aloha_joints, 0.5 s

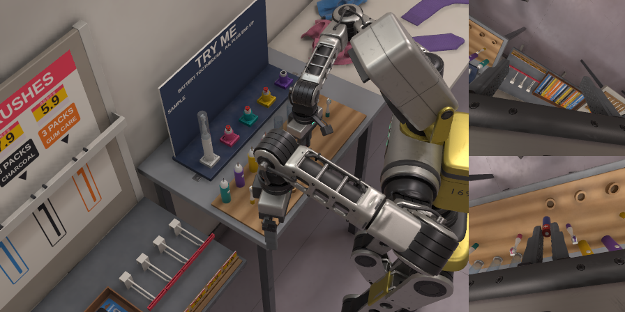R joints 84 46 -92 126 82 -87 102, 338 -138 128, 1 1 -100, 37 93 1, 13. L joints 11 138 16 100 143 -104 19, 292 341 476, 0 0 -100, 0 100 0, 110. Torso joints 423. Base. Camera 114 1000 1514, 23 -59 -77, -96 -27 -8
[0.190, 2.407, 0.276, 1.737, 2.501, -1.807, 0.326, 1.00, 1.465, 0.796, -1.609, 2.203, 1.439, -1.515, 1.789, 0.12, 0.423, 0.000, 0.000, 0.000]

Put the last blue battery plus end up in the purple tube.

[0.190, 2.408, 0.276, 1.736, 2.501, -1.808, 0.325, 1.00, 1.537, 1.077, -1.515, 2.086, 1.571, -1.594, 1.386, 0.09, 0.423, 0.000, 0.000, 0.000]
